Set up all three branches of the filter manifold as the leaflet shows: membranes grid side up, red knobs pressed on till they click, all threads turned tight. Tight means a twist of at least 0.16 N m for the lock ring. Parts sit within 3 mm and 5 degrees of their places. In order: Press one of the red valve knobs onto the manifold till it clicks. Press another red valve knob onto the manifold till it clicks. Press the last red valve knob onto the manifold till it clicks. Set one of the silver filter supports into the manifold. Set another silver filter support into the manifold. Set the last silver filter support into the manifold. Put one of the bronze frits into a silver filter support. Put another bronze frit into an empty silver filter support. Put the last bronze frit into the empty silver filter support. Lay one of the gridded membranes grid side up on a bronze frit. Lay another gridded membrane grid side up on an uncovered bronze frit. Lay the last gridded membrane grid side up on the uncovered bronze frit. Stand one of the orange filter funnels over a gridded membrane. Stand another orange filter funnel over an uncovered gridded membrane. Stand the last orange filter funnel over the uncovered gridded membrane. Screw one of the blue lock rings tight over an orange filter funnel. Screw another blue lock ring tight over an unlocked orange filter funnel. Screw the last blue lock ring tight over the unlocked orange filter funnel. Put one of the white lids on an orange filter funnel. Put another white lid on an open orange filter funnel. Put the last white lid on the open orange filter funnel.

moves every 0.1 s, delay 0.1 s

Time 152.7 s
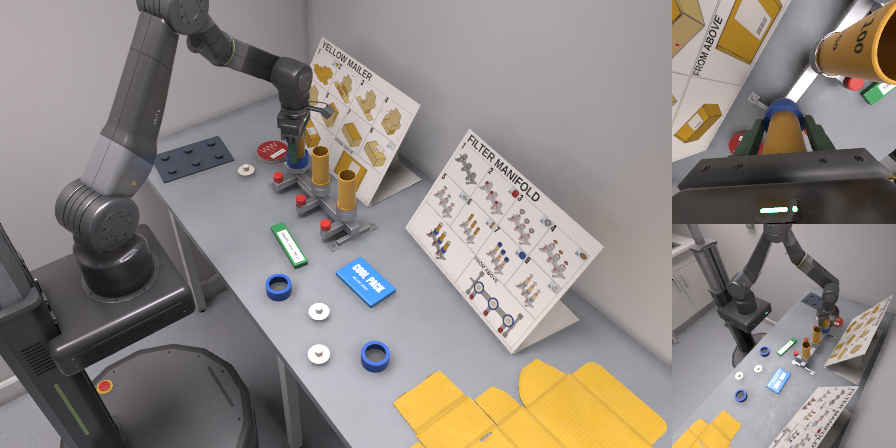C546 R476747556500600500457500410058e425622513

R498500498501555500500
R499500498501555500500
R499500499500556500500
R499500499500556500500
R499500499500555500500
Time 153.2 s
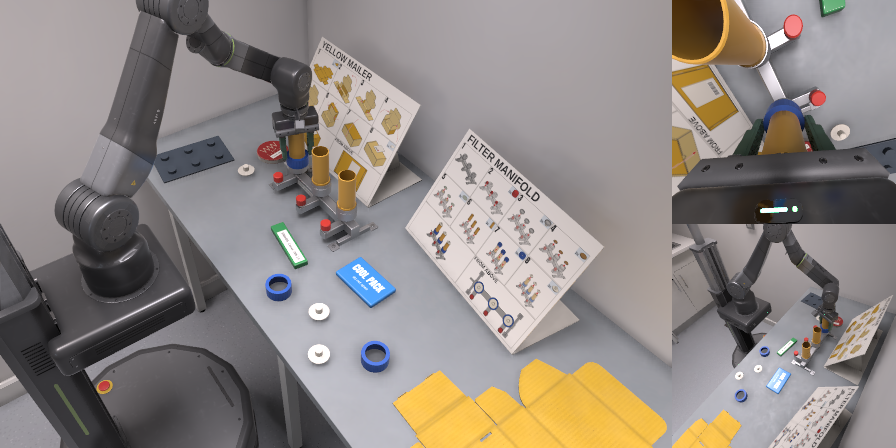C546 R476747556500600500402500482058e425622513

R499500499501552500500
R499499499500532500500
R499499499500511500500
hold
hold
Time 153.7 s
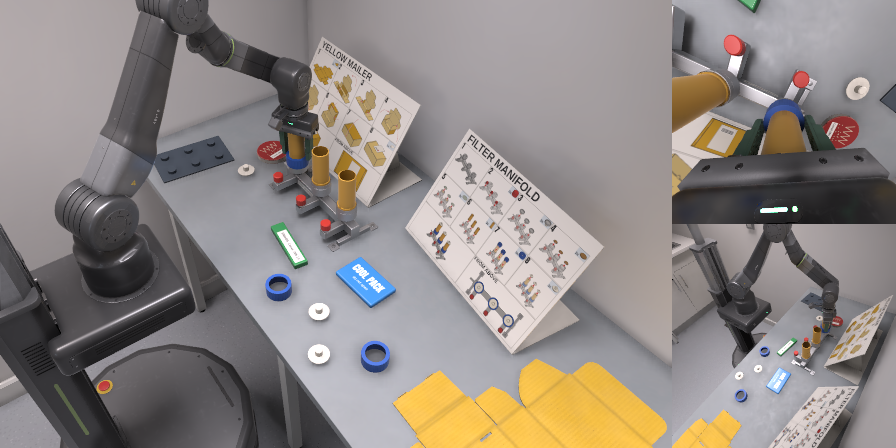C546 R476747556500600500408500540058e425622513

R499499499500500500510
R499499499500500500508
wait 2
R500499499500496500500
R500500499500477500500
R500500499500457500500
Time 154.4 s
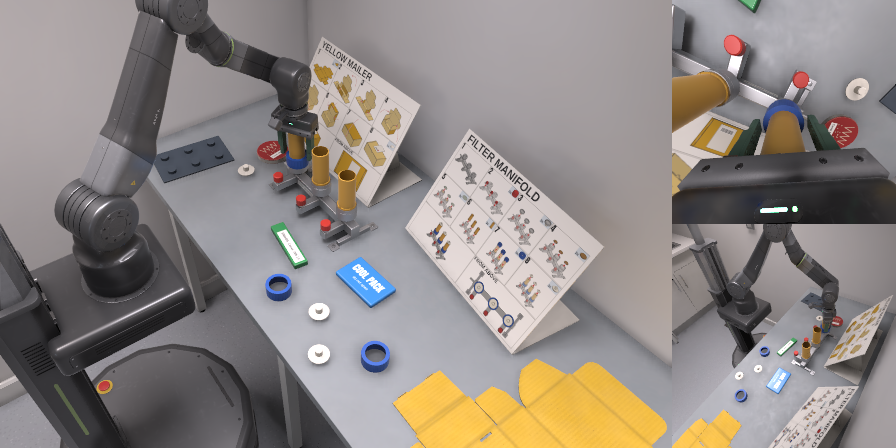C546 R476747556500600500406500534066e425622513

R500499499500447500500
R500499499500445500500
R499499499500444500500
R499499499500444500500
R500499499500445500500
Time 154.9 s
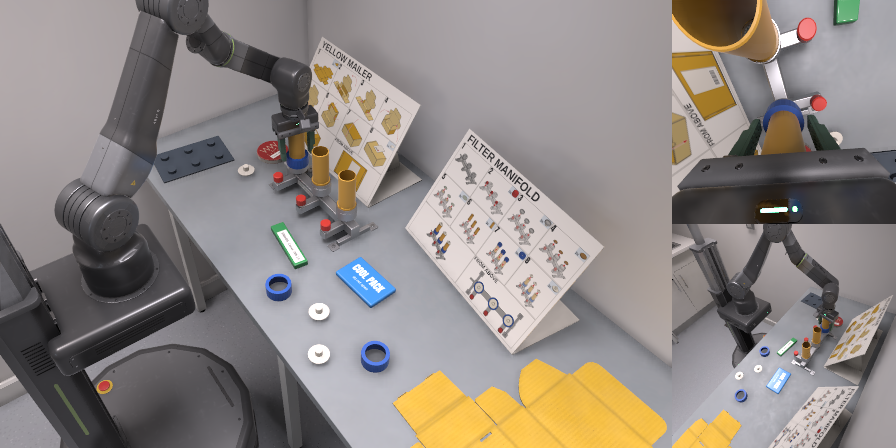C546 R476747555500600500415500447066e425622513

R500499499500445500500
R500499500500445500500
R499499500500445500500
R499499499500444500500
R499499499500444500500
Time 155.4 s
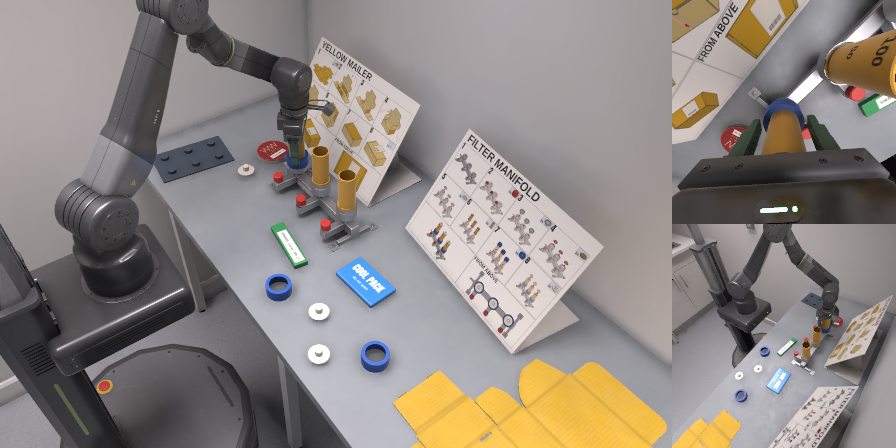C546 R476747556500600500513500401066e425622513

R500499499500445500500
R500500499499445500500
R500500499500445500500
R499499499500445500500
R500499499500445500500
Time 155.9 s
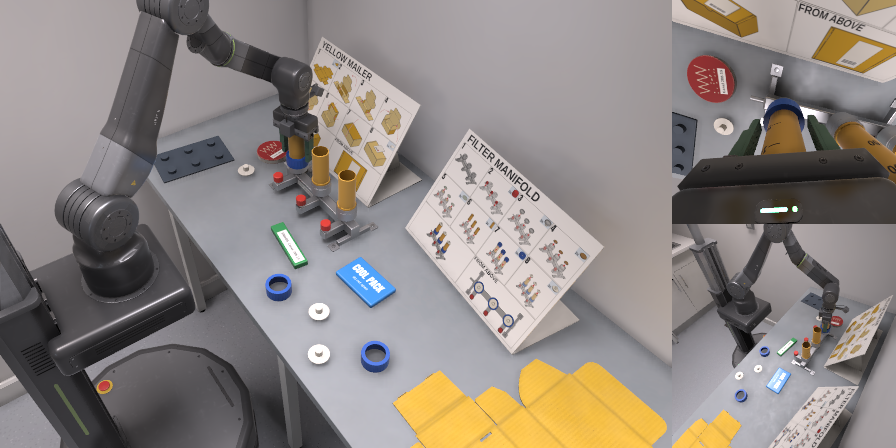C546 R476747556500600500588500452066e426623514

R500499499500444500500
R500499499500444500500
R499499499500445500500
R499499500500445500500
R500499500501445500500
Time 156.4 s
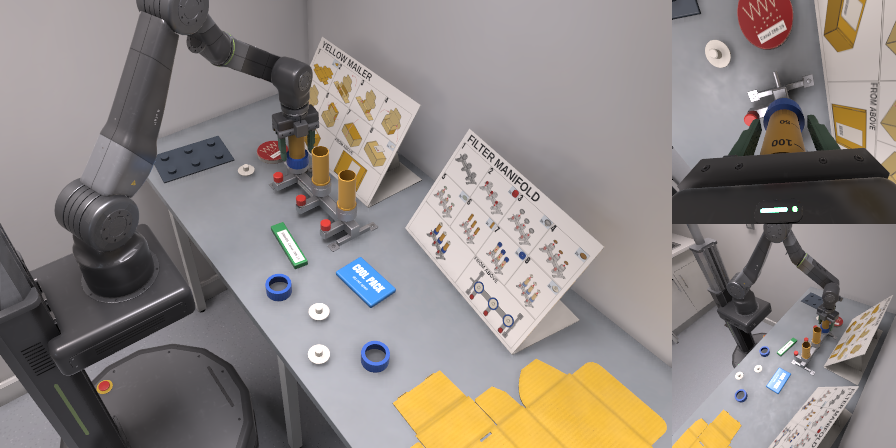C546 R476747556500600499579501561066e425623514

R500499499501445500500
R500499498500445500500
R499499499500444499500
R499499500500444500500
R500499499500445500500
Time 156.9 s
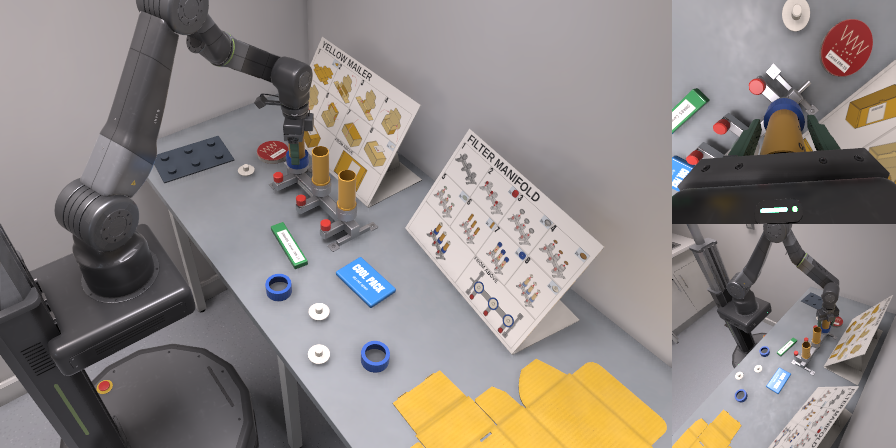C546 R476746556500600500487500599066e425622514

R500500499500449500500
R499499499500468500500
R499499499500488500500
hold
hold
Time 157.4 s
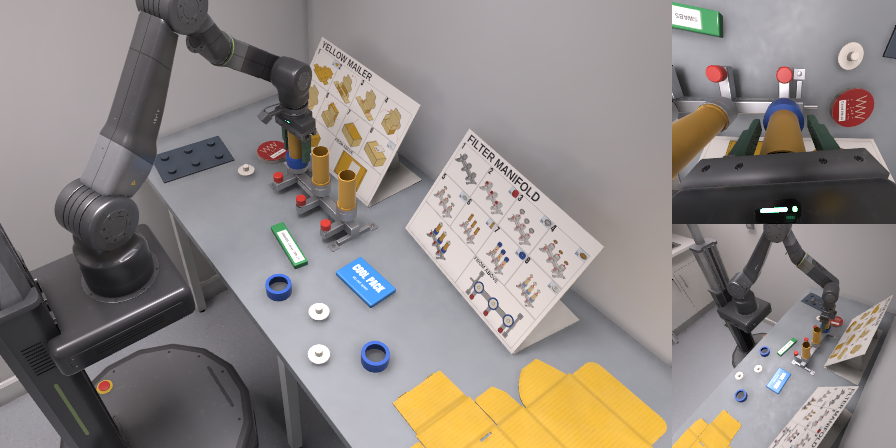C546 R476746556500600500432500574066e425622514

R500499499501501500490
hold
hold
hold
R500500499500504500500
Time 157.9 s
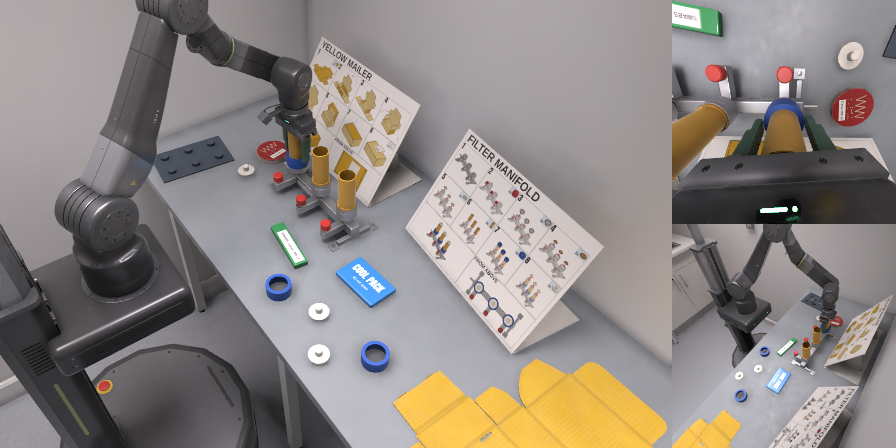C546 R476746556500600500433500574059e425622513

R500500499500523500500
R500500499500544500497
R500500499500553500500
R499500499500555500500
R499500499500556500500
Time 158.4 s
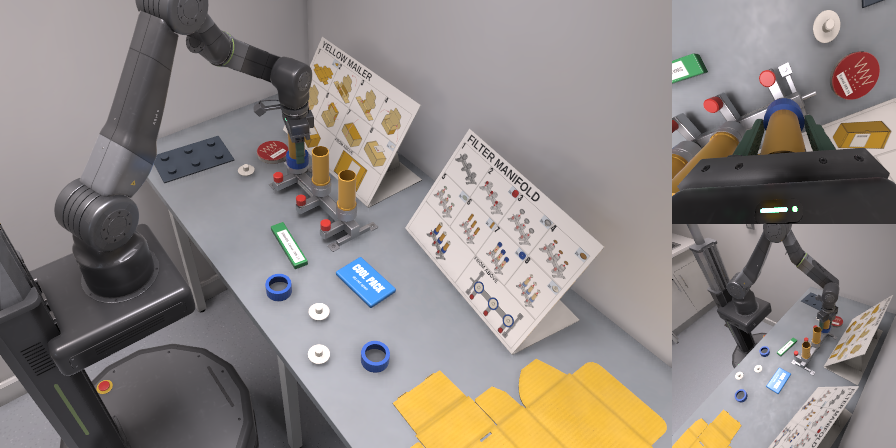C546 R476746556500600500481500598058e425622513

R499500499500556500500
R500500499500555500500
R500500499500555500500
R500500499500556500500
R499500499500556500500
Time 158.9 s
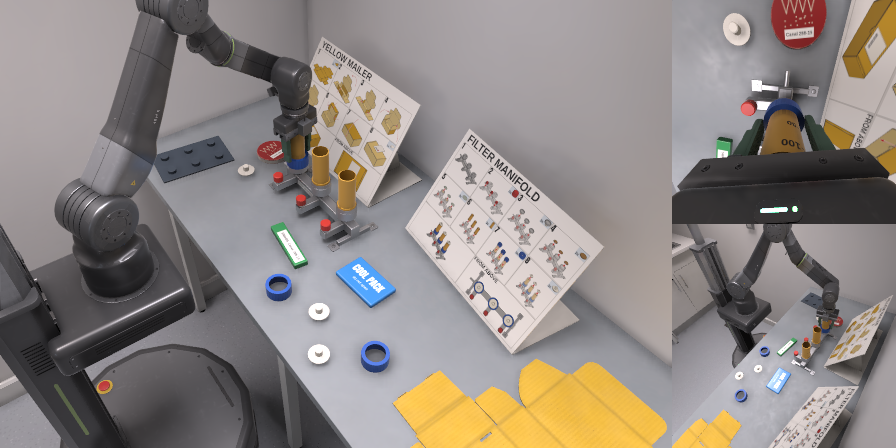C546 R476747556500600500582500557058e425622514

R499500499500555500500
R499500499500555500500
R500500499500555500500
R500500499500555500500
R500500499500556500500
